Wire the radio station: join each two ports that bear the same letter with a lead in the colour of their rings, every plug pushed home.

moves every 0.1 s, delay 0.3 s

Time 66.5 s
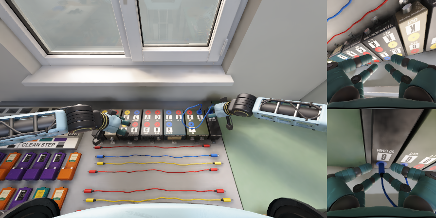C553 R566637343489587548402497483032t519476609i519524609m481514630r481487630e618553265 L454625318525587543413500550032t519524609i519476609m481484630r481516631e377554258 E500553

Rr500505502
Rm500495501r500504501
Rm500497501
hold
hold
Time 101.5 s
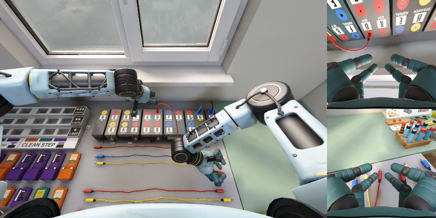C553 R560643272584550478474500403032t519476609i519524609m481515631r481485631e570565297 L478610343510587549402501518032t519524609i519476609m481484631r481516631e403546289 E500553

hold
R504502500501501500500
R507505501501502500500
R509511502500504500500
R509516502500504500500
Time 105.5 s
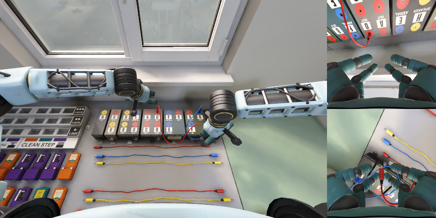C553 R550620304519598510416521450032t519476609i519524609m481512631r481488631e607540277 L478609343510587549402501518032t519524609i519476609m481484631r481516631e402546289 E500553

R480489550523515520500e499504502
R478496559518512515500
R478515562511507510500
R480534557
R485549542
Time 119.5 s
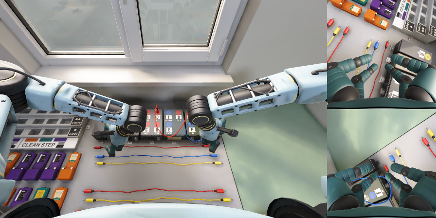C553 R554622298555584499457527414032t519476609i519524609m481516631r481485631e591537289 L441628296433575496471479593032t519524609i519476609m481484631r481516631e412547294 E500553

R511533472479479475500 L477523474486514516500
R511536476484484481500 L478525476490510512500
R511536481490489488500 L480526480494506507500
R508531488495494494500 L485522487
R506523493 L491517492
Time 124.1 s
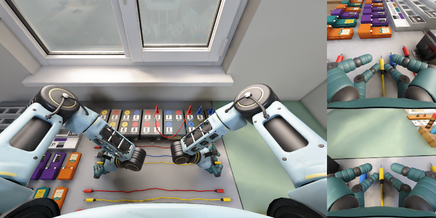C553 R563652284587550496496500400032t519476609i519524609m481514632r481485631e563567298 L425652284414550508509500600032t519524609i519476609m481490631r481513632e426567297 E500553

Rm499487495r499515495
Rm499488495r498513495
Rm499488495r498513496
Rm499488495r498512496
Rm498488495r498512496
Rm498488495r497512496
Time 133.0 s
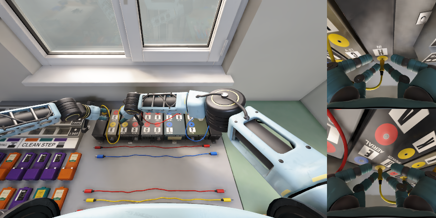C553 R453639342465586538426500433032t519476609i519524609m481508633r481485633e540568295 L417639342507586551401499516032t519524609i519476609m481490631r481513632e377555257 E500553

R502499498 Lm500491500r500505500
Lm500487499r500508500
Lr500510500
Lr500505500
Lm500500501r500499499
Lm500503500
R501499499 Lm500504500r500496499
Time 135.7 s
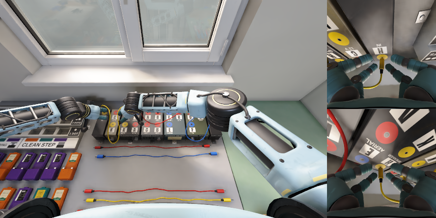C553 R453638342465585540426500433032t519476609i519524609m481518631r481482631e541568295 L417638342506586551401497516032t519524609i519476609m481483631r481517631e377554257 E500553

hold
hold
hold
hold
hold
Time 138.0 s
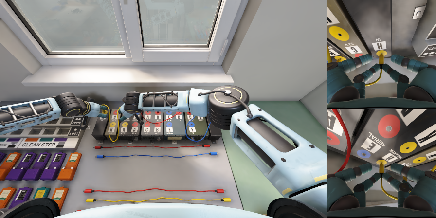C553 R453636343464583542426502433032t519476609i519524609m481509631r481490630e542566296 L417635343504587549401495516032t519524609i519476609m481490631r481509631e378553258 E500553

hold
R500500500497500499500 L500500499499500498500
R500501501494500498500 L499501499499500495500
R500503502494500498500 L498504499
R500507501 L498508499500499496500
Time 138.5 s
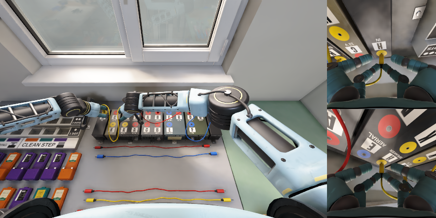C553 R453636343464583542426502433032t519476609i519524609m481509631r481491630e542566296 L417635343504587549401495516032t519524609i519476609m481490631r481509631e378553259 E500553

R501512500497500499500 L499512498
R502516499 L499516498
R502517500 L500517499
R501516500 L500516499
R500516501499500499500 L500515501
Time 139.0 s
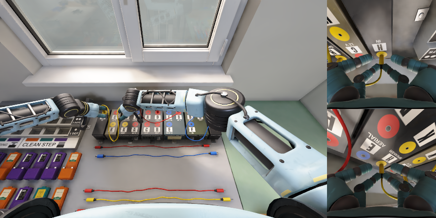C553 R452637344466586538426500433032t519476609i519524609m481509631r481492630e539567296 L417637344508586550401500516032t519524609i519476609m481490631r481509631e377554259 E500553

R498515502 L500515502
hold
R499513502 L500513501
R500506501e498497500 L499506500
R500499501 L499499500
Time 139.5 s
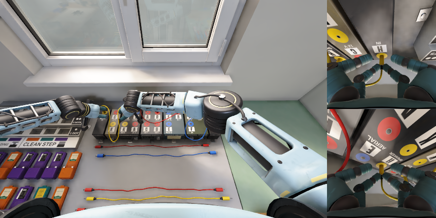C553 R452638346465585539426500433032t519476609i519524609m481509630r481491629e537569297 L416638345508585551401500515032t519524609i519476609m481491630r481510630e376555261 E500553

R500498501 L499498500
R501498500
R501499499
Lm500514494
Rm500485494 L501500499
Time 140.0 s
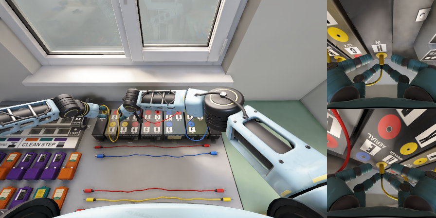C553 R452637344466586537426499433032t519476609i519524609m481510630r481492630e539567295 L416637344508586550401500516032t519524609i519476609m481491630r481509630e377554258 E500553

hold
Lm500489500r500511500
Lm500488498r500512498
Lm500490497r500510497
Lm500492499r500508499
Lm500499501r500501501
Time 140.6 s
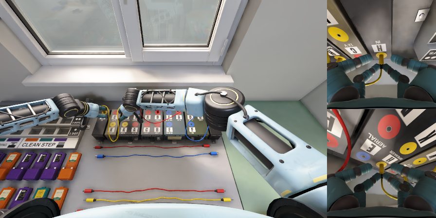C553 R453637344466587537426499433032t519476609i519524609m481510631r481492630e539567295 L417637343508587549401500516032t519524609i519476609m481488630r481512630e377554258 E500553

Lm500502502r500498502
hold
Lm500503501r500497501
Lm500502501
hold
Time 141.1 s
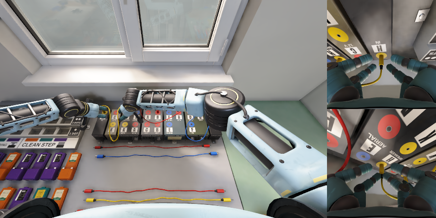C553 R453637344466587537426499433032t519476609i519524609m481510631r481492630e539567295 L417637343508587549401500516032t519524609i519476609m481481630r481519630e377554258 E500553

hold
Rm500512499r500487499
Rr500489498
Rm500510497r500490497
Rm500508500r500492500
Rm500500501r500499502
Rm500498502r500501503
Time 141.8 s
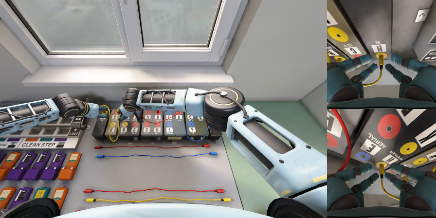C553 R453637344466587537426499433032t519476609i519524609m481517630r481484629e539567295 L417637343508587549401500516032t519524609i519476609m481483631r481517631e377554258 E500553

Rm500496502r500503502
hold
hold
hold
R504493496 L501495498
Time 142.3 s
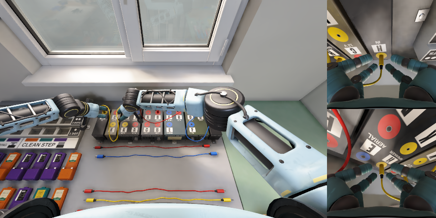C553 R453637344466587537426499433032t519476609i519524609m481518631r481482630e539567295 L417637343508587549401500516032t519524609i519476609m481483631r481517631e377554258 E500553

R509486492 L501489498
R522478485499499498500 L501478496
R536472477497499496500 L502469493
R551473470492496488500 L503464486
R560476466487493480500e534471508 L504464477
R566482465483489474500 L505470468
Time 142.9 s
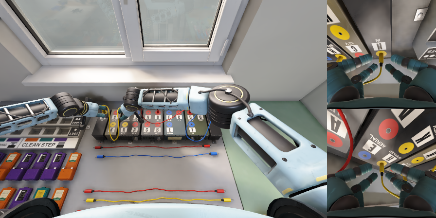C553 R455634342466587537426500433032t519476609i519524609m481517631r481483631e543564296 L417635343508587549401500515032t519524609i519476609m481483631r481517631e377554256 E500553

R568487464482486472500 L506479460499501501500
R570493464482484473500 L506489456495505505500
R570497466484483477500 L506497455491509510500
R564500469488485482500e530491499 L505502459485515517500
R557503473491486486500e530492497 L504504465481519522500
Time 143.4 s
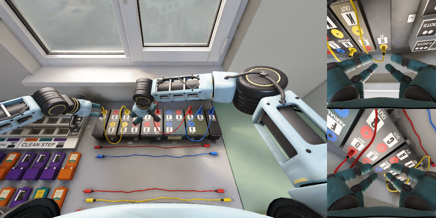C553 R477625329486597521434506426032t519476609i519524609m481517631r481483631e557554300 L418621334508587549401500516032t519524609i519476609m481483631r481517631e373552245 E500553

R551504476493488489500e528493496 L504504469478522525500e503494519
R549505477494488490500 L503505472477523527500
R548506478494489489500 L504507473476523527500
R547506477495488488500 L505508474476523528500
R546507478495489486500 L506508475476523528500
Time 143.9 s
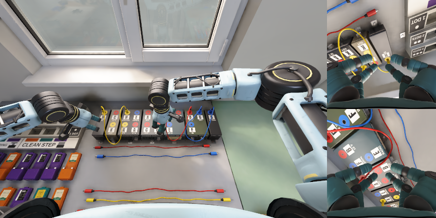C553 R502626317507600505452508413032t519476609i519524609m481517631r481483631e570551299 L419622318496595532408484536032t519524609i519476609m481483631r481517631e373552244 E500553

R545507478495488484500 L506509476476523528500
R545507479494488481500 L507510477476523527500
R544507479494489478500e496495501 L507512477477523527500
R543507479493489474500 L508512477477523527500
R542508479493489471500 L508513478477523527500e549488559
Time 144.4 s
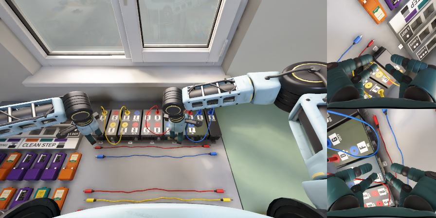C553 R520629309523597501468509406032t519476609i519524609m481517631r481483631e579550297 L420626307466594507434471569032t519524609i519476609m481483631r481517631e378553261 E500553

R541509480492489467500 L509514478477522527500
R541511480491489464500 L508515480478522528500
R543514480491490463500 L509519480478521527500
R544517479492491464500 L510524480480520524500
R542521481494493472500e479525501 L509527482485515517500
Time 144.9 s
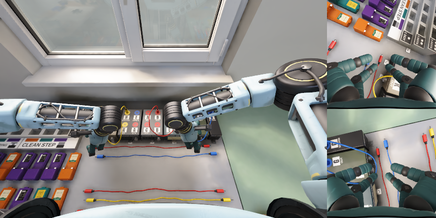C553 R538632301554584499485508401032t519476609i519524609m481517631r481483631e575549298 L422631298434575496470479593032t519524609i519476609m481483631r481517631e394553282 E500553

R538525484496495481500e489523499 L507527486491510510500
R527524490498497490500e493517499 L504522492
R516521494e497513499 L502517496498502502500
R507513497
hold
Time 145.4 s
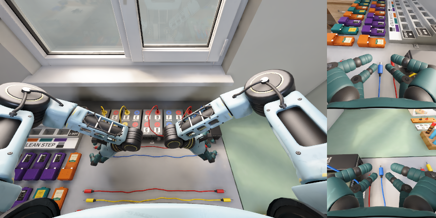C553 R555638293585553499499501400032t519476609i519524609m481517631r481483631e565558299 L425639291414551499498498600032t519524609i519476609m481483631r481517631e413562293 E500553

hold
hold
hold
hold
L500500499
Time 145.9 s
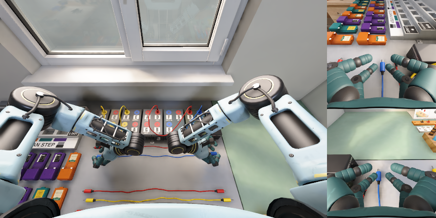C553 R559643292587550500500500400032t519476609i519524609m481517631r481483631e564561299 L425643291413550500500500600032t519524609i519476609m481483631r481517631e415565294 E500553

R499500500
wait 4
R502502502 L498502501
R504505504500499500500 L496506502
R505511506 L494512502
R505516505500498499500 L495517502
R504519504 L497518501
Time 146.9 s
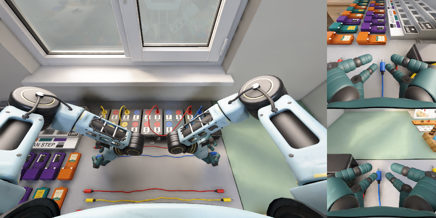C553 R559643292586550500500500400032t519476609i519524609m481517631r481483631e564561299 L425643291413550500500500600032t519524609i519476609m481483631r481517631e415565294 E500553

R502518502 L499517500
R501514500 L500513499
R500510499 L500509499
L500505499
hold
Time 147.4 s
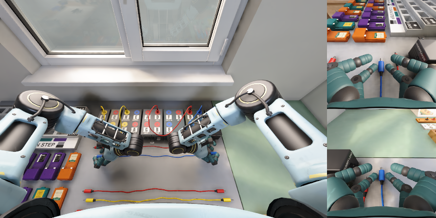C553 R560649295587549501502500400032t519476609i519524609m481517631r481483631e563565298 L423649292413549499500500600032t519524609i519476609m481483631r481517631e416569293 E500553

hold
Rr500500501
hold
Rr500501502 Lm500499500
Rm500499499 Lm500503500r500488498
R501500499 Lm500517496
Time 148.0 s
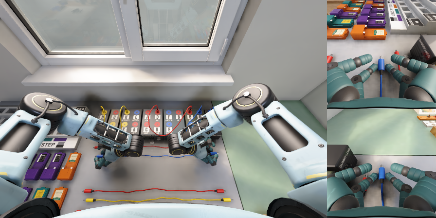C553 R560652295587549502502500400032t519476609i519524609m481517631r481483631e562567298 L423652292413550500500500600032t519524609i519476609m481483631r481517631e417570293 E500553

hold
Rm500501500r500499499 Lm500516496r500486497
Rr500499497 Lr500482495
Rr500498496 Lr500481494
Rr500498496
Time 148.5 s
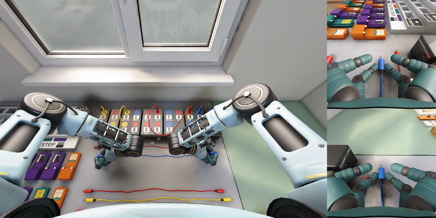C553 R560652295587550502502500400032t519476609i519524609m481516630r481484632e562567298 L423652292413550500500500600032t519524609i519476609m481486632r481514632e417570293 E500553

Rm500500501r500498498 Lm500516494
Rr500500501 Lr500483493
Rr500501502
Rm500501501r500501502
Rr500501502
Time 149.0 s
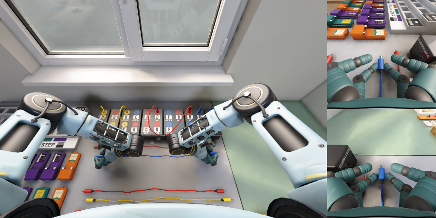C553 R560652295587550502502500400032t519476609i519524609m481517631r481482628e562567298 L423651292413550500500500600032t519524609i519476609m481485633r481512633e417570293 E500553

Rm500502501
hold
hold
Rm500502500r500508500
Rm500488498r500512498
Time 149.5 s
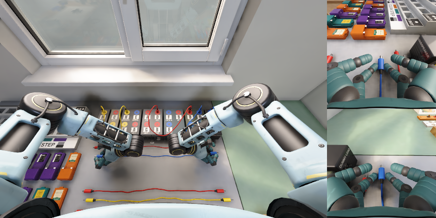C553 R560652295587550502502500400032t519476609i519524609m481516632r481483631e562567298 L423651292413550500500500600032t519524609i519476609m481485633r481512633e417570293 E500553

Rm500484496r500514497
Rr500519494
Rr500520492
hold
hold
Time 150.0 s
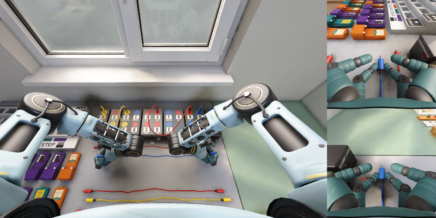C553 R560652295587549502502500400032t519476609i519524609m481515632r481487632e562567298 L423651292413550500500500600032t519524609i519476609m481485633r481512633e417570293 E500553

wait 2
R500497499 L504495500
R499491499501500501500 L509488501501499499500
R496481501501500502500 L521475507504497496500
R494472502502502505500 L531464511507493491500
R494467503505505510500 L536459515513487485500
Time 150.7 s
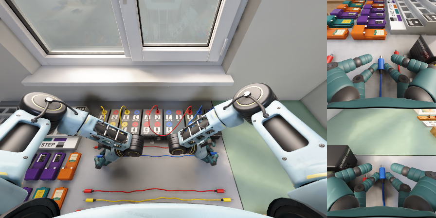C553 R560651295587550502502500400032t519476609i519524609m481516633r481489632e562566298 L424651292413550500500500600032t519524609i519476609m481485633r481512633e417570293 E500553

R495466504507507516500 L536460517517483480500e485468500
R495468506509509521500 L536464519520479477500e487463500
R495470507510511523500 L536467519522478475500e487465498
R495472508511512525500 L537469520522477474500
R494473509511512526500 L537471520522478474500
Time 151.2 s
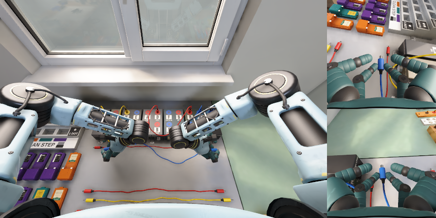C553 R558641296580560501497505400032t519476609i519524609m481516633r481490632e568558298 L436638297424564497485487598032t519524609i519476609m481485633r481512633e415562294 E500553

R493474511511512526500 L537472521522478474500
R493475513511512526500 L538474522523478474500
R492477514511512526500 L539476522523478473500
R492479515511512526500e542488470 L540477523523478473500
R491481516512512526500 L541479524522478473500
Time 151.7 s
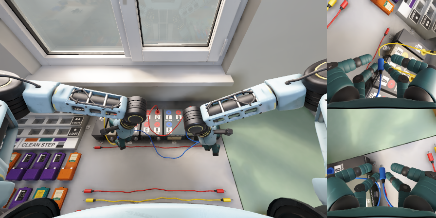C553 R555630300555584501477516404032t519476609i519524609m481516633r481490632e587545293 L451627305452588501449471581032t519524609i519476609m481485633r481512633e408551292 E500553

R490482517512512527500 L541480525522478473500
R490484518512512527500 L542482525522478473500
R489485520511512527500 L543484526523478473500
R488488522512513527500 L547486528523478473500
R486491524512513529500 L550488531522479474500
